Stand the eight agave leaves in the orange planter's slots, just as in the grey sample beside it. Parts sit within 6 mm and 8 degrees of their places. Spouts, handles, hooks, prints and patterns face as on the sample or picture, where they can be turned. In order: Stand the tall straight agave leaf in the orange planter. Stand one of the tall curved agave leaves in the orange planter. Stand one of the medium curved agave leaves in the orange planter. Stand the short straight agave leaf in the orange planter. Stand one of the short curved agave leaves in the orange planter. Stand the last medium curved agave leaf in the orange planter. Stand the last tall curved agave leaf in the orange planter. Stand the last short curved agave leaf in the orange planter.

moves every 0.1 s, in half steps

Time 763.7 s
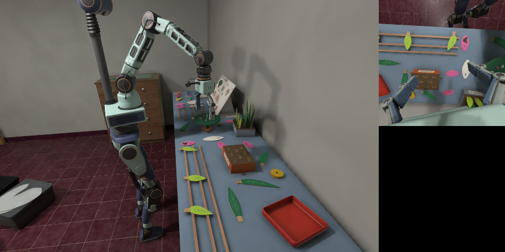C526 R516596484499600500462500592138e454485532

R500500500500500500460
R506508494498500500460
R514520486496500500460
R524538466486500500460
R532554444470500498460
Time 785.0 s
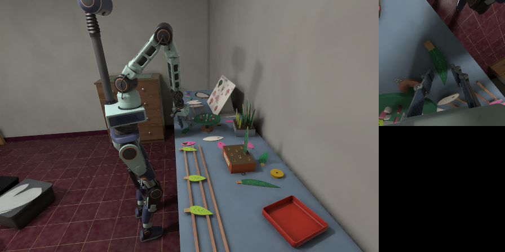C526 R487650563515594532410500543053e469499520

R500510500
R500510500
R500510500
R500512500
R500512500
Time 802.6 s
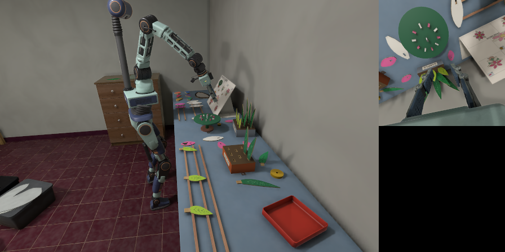C526 R539599569543589519502479598053e441485576

B521540500
B521539500
B521540500
B521540500
B521539500
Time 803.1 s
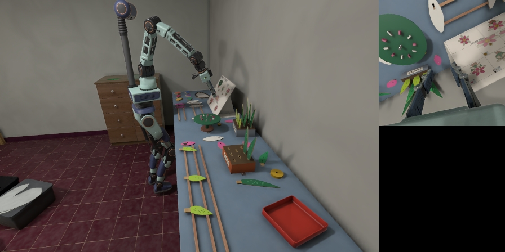C526 R541599594543589519502479598053e443485601

B521539500
B520538500
B520537500
B519536500
B519535500
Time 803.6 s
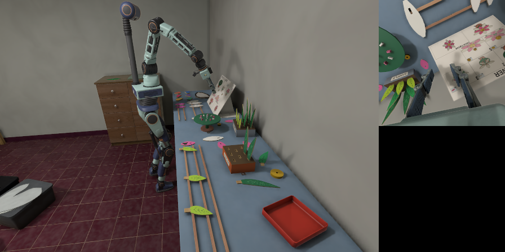C526 R543599617543589519502479598053e445485625

B518534500
B517533501
B516532501
B516531500
B516529499
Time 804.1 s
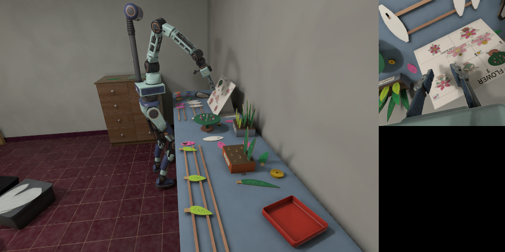C526 R545599637543589519502479598053e447485645

B515527500
B513525500
B512523500
B512522500
R500500500 B511520500
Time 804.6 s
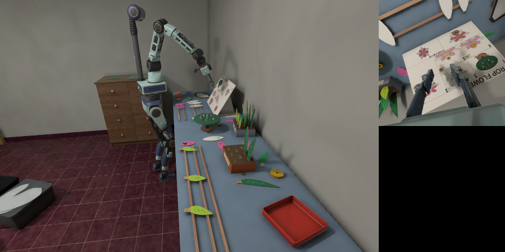C526 R546599652543589519502479598053e449485660

B510518500
B508516500
B507514500
B506512500
B505510500
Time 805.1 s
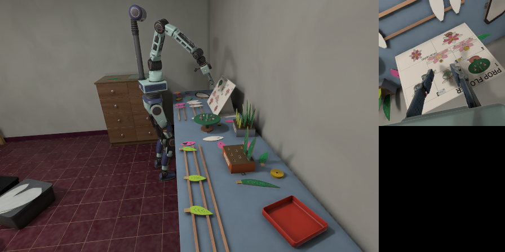C526 R547599661543589519502479598053e449485670

B504508500
B503505500
B502503500
hold
hold
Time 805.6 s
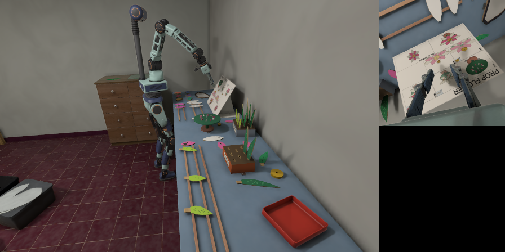C526 R547599663543589519502479598053e450485673

R502506516
R504514538
R506524570496500504500
R505530592492498508500
R503530604484490512500
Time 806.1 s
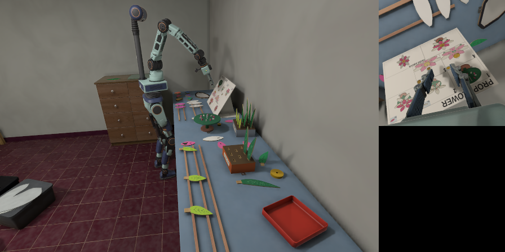C526 R548605680538591516501483599053e454484679

R497528608476480514500
R491524610468464512500
R489520608464452512500
R487520610462446516500
R489520614462444518500
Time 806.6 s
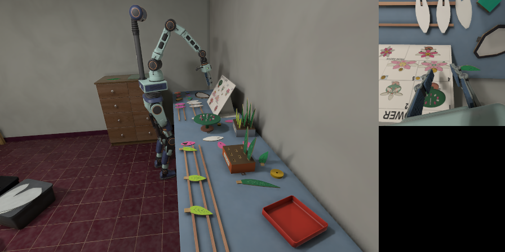C526 R545611710523597497461512592053e464482703

R495522616462442520500
R507526614462440522500
R525538606462442526500
R543552594462444528500
R555562576464446528500
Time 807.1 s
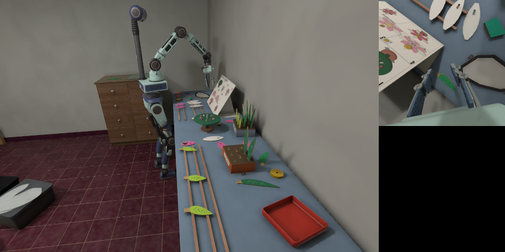C526 R552622738508595470416522549053e482496725

R560568560464448530500
R564572548468450530500
R564576540474452530500
R556570528484460524500
R550562520494468516500
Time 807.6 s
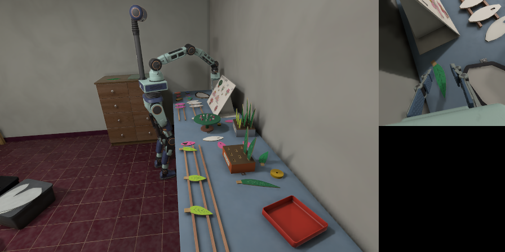C526 R567641749500586450400502505053e501534743

R538546512500482508500
R524528506500492502500
R512512504
R504502502502498498500
hold
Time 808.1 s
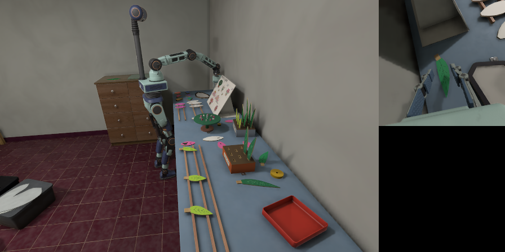C526 R572647750501586450400500498053e503546746

hold
R500508500
R500516500
R500520500
R500520500
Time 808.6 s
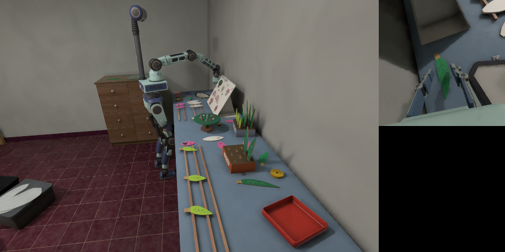C526 R572650750501587450400500498053e504548746

R500522500
R500524500
R500514500
R500506500
R500500500
R500500500500500500480
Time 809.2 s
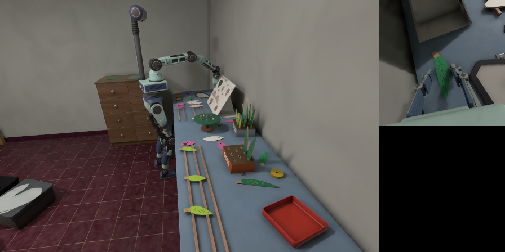C526 R572654750501587450400500498053e504551746

hold
hold
hold
hold
hold
R500500500500500500493
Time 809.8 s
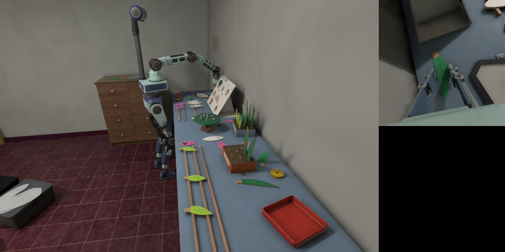C526 R572654750501587450400500498037e504551746

R500500500500500500504
hold
hold
hold
hold
R500490500
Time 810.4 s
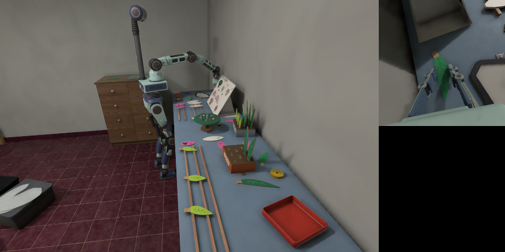C526 R572654750501587450400500498037e504551746

R498476500
R494448498502504498500
R488422494502510494500
R478402488508522484500e480384466
R466394480516534474500
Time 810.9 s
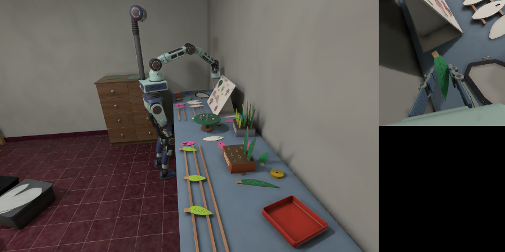C526 R568635749504589454401510510037e501532742

R456392470524540468500
R450396462528544466500
R446400454530544468500
R442404446532544470500
R440410436534546472500
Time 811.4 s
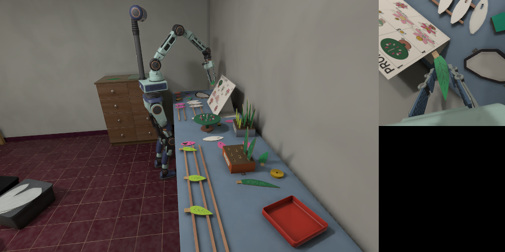C526 R554607737520595475422531554037e478492725

R437418428536546472500
R439430420536546474500
R441438410538546476500
R449452400540544478500
R459466394540542480500
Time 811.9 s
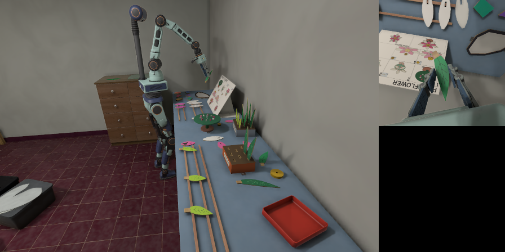C526 R538589712538592498461518590037e443473711

R473486400536538482500
R485500406534534484500
R499512408532534486500
R511522410532532488500
R525530416532528488500
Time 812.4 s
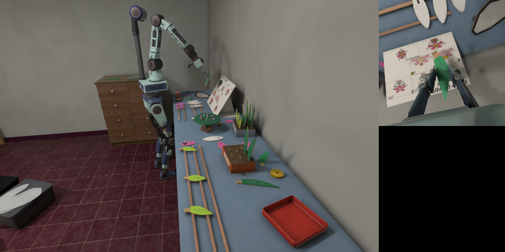C526 R537592687552585512493491599037e438473703

R535534424530524488500
R532528444520518492500
R522518468508508496500
R512508488
R506502496
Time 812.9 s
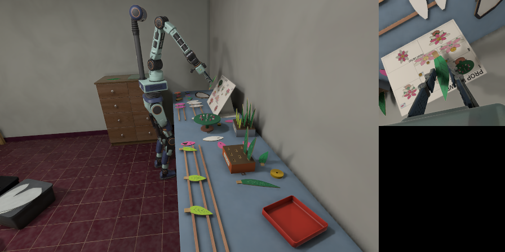C526 R544597676558580516503478598037e448477690

hold
hold
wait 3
B500499500
B499497500
B497494500
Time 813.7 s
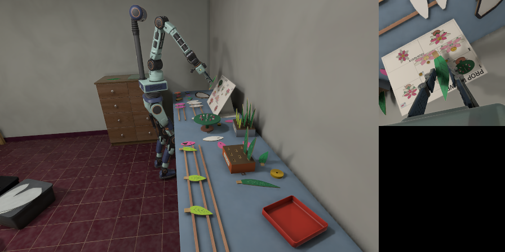C526 R544597675558580516503479598037e448477689

B496492500
B496490500
B496488500
B495486500
B494485500
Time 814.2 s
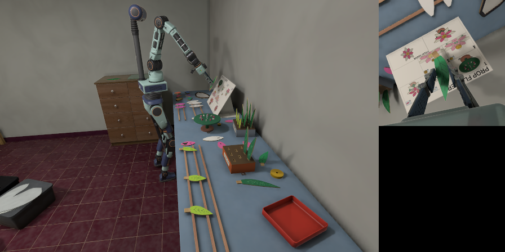C526 R544597668558580516503479598037e448477683

B493483500
B492481500
B491479500
B491477500
B490475500
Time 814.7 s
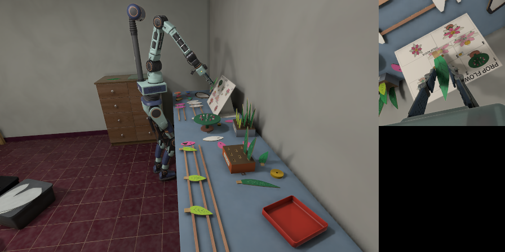C526 R544597656558580516503479598037e448477671

B489474500
B489473500
B488471500
B487469500
B487468500
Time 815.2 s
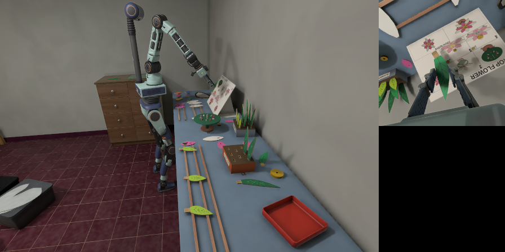C526 R544597638558580516503479598037e448477655

B487467500
B487466500
B486465501
B485464501
B485464500
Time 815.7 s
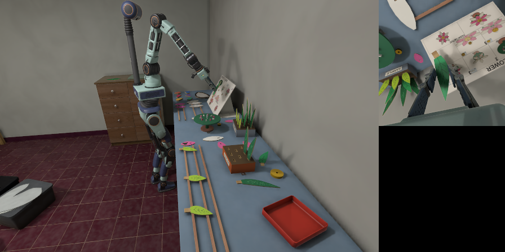C526 R544597620558580516503478598037e448477634

R500500500 B485463500
B485462500
B484461500
B484461500
B484461500
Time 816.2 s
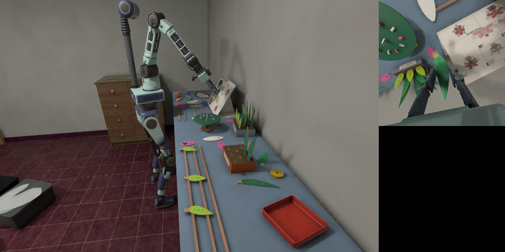C526 R545597595558580516503478598037e449477611

B484460500
B483460500
B483459500
B484459500
B484461500
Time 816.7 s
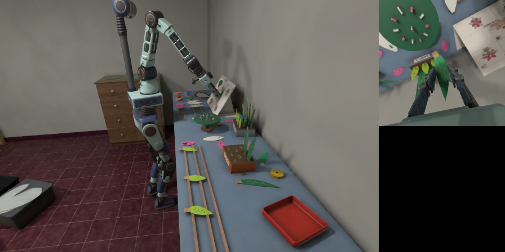C526 R545597570558580516503478598037e449477587

B484461500
B484461500
B484461500
B485462500
B485463500
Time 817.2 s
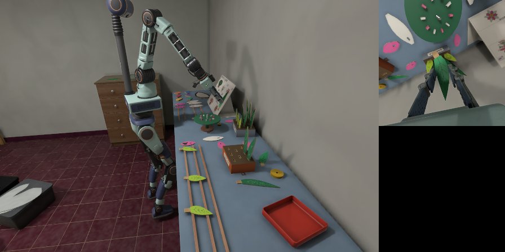C526 R545597548558580516503478598037e449477564

B485463500
B485464500
B486465500
B487467501
B487468501
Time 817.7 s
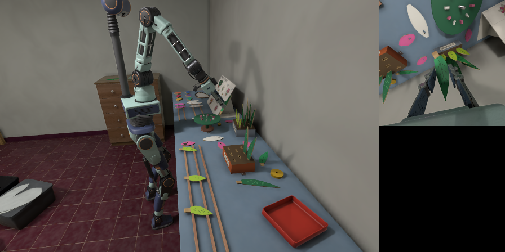C526 R546597527558580516502478598037e450477543

B487469500
B488470500
B488471500
B489473500
B490475500
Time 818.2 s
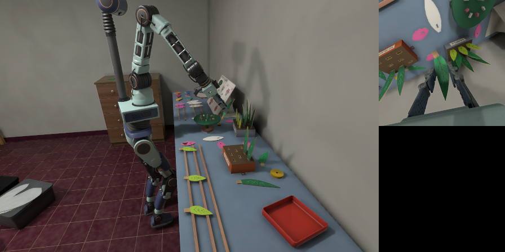C526 R546597510558580516502478598037e450477525

B490476500
B491478500
B492480500
B493482500
B493483500
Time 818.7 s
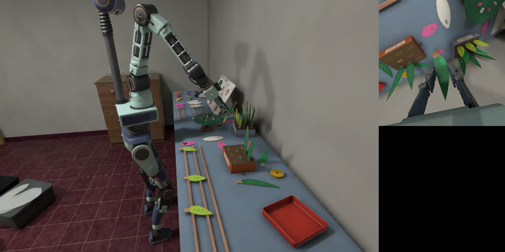C526 R546597498558580516502479598037e450477512

B494485500
B495487500
B496490500
B496492500
B497493500
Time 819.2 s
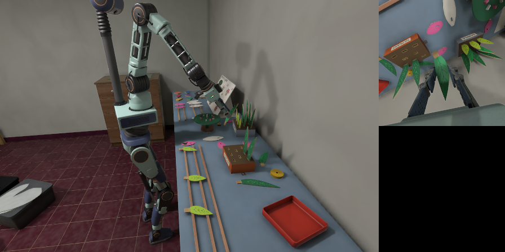C526 R546597491558580516502479598037e450477505

B498495500
B499497500
hold
hold
R500506482500500496500
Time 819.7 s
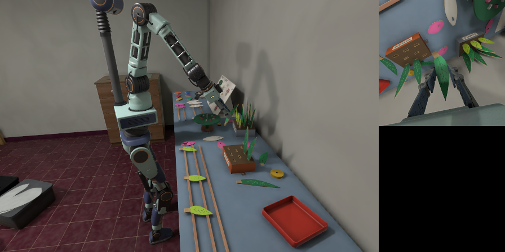C526 R546597489558580516502479598037e450477504

R500514460502500492500
R502530432506500482500
R504546408508500474500
R510560396510500466500
R516570396510500464500
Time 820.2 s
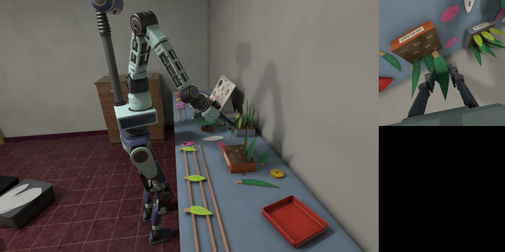C526 R548609468574564522496472596037e453488481

R520570408508500466500
R520564424506502472500
R516546446504502482500
R512528468502502492500
R506512486
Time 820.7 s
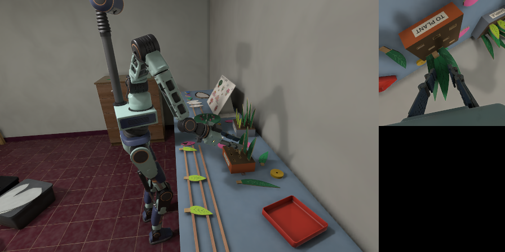C526 R552622452584549524492468594037e456511458

hold
hold
hold
R500508504
R502514504500502498500
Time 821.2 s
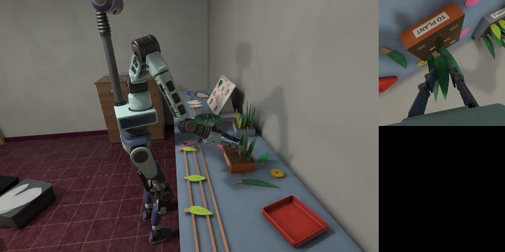C526 R552623452584549523492468594037e456511458

R502516504
R500514504500502498500
R500514502
R500514500
R500514500
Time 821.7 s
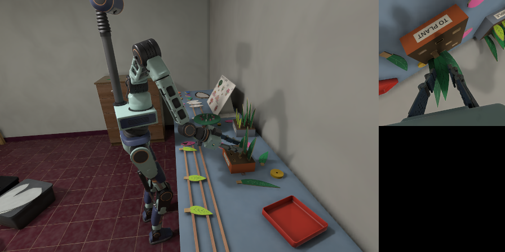C526 R553627453585548522493468595037e457515456

R500516500502500500500
R500520500
R500522502
R500518502
R500514502
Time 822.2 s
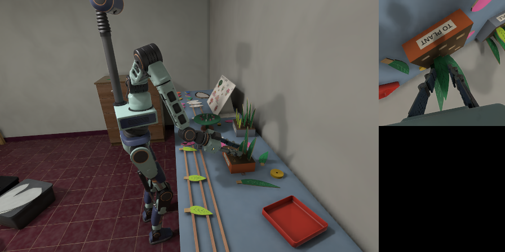C526 R553632453585547523493468594037e458519454

hold
hold
R500504500500500502515
hold
hold
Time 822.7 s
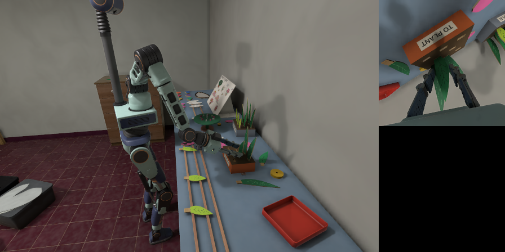C526 R553633453585547523493467594051e458520453

hold
R498498500
R492494498
R480488496
R458472494498500508500
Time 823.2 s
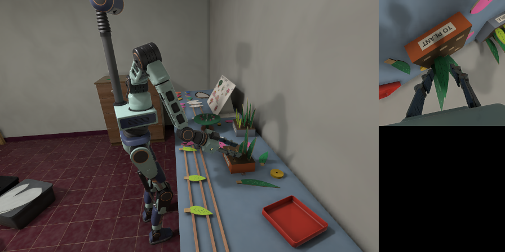C526 R549631453585548522493468594052e457518454

R436456494498498518500
R428446494496496534500
R426444494494496550500
R430444492492496556500
R428446488492496556500
